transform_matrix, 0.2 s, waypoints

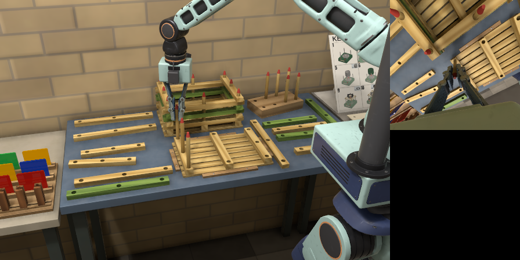R 464 437 123, 1 0 -100, -34 -94 -1, 11. Base. Camera -641 627 726, 84 -19 -51, -22 -97 -1
matrix: 0.940 -0.340 0.008 0.464 -0.340 -0.940 0.004 0.437 0.006 -0.006 -1.000 0.123; gripper: 0.011
base: 0.000 0.000 0.000

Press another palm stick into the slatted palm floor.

matrix: 0.942 -0.336 0.002 0.464 -0.336 -0.942 -0.005 0.436 0.003 0.004 -1.000 0.111; gripper: 0.000
